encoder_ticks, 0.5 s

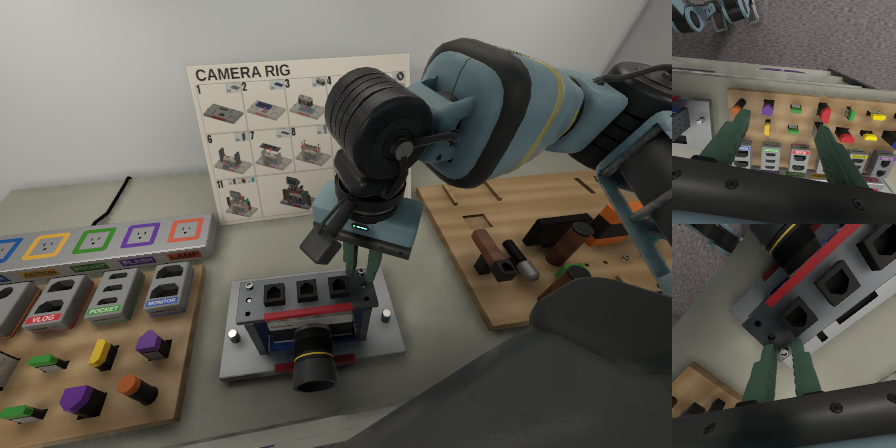R joints 123 45 -82 129 -81 97 -47, 383 -166 146, -1 -1 -100, 74 67 -1, 17. L joints 154 62 -93 125 -61 102 -139, 368 271 270, 0 0 -100, 42 91 0, 70. Torso joints 367. Base. Head -27 47. Camera 200 -36 468, 61 -31 -73, -45 -89 0
3448,2559,1115,3517,1122,3150,1508,17,3803,2754,986,3474,1355,3213,466,70,367,0,0,2048,1745,2578

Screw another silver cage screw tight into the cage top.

3411,2555,1152,3520,1106,3177,741,17,3800,2754,984,3476,1353,3211,466,70,368,0,0,2048,1744,2578
